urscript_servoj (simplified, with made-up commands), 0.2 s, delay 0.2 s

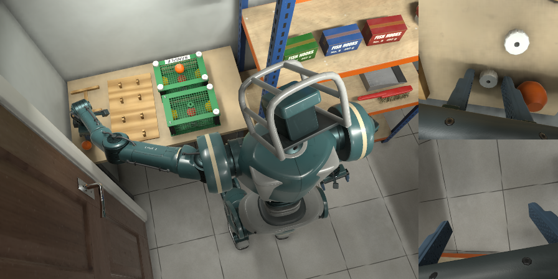R joints 22 34 -124 57 -131 32 -109, 56 -375 435, -29 -25 -92, -7 97 -24, 110. L joints 75 65 -103 42 93 -61 65, 441 690 817, 3 24 -97, -100 8 -1, 40. Torso joints 395. Base. Camera -309 253 2205, 39 -4 -92, -22 -97 -5
right: servoj([0.3916, 0.5937, -2.1627, 0.9963, -2.2891, 0.5614, -1.9109])
right: rq_move(0)
left: servoj([1.3114, 1.1410, -1.8004, 0.7368, 1.6226, -1.0615, 1.1416])
left: rq_move(163)
set_torso([0.395])
set_base([0.000, 0.000, 0.0000])

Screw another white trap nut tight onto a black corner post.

left: servoj([1.3135, 1.1441, -1.8000, 0.7408, 1.6212, -1.0632, 1.1418])
left: rq_move(207)
set_base([0.000, 0.000, -0.0001])
